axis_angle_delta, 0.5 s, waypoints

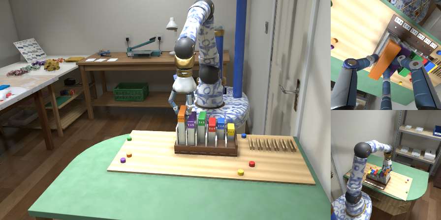R 462 -84 167, -1 -3 -100, 0 100 -3, 29, tips 0 -27 147, 16 12 145, -16 12 145. Base. Camera 1473 51 596, -91 -19 -38, -18 98 -5

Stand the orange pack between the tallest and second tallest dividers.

position: 0.0 0.0 -0.1; rotation: -0.48 0.87 -0.12 0.1; gripper: 3.5; thumb: 0.0 -0.3 0.0; index: 0.4 0.2 0.0; middle: -0.3 0.2 0.0
base: 0.0 0.0 0.0
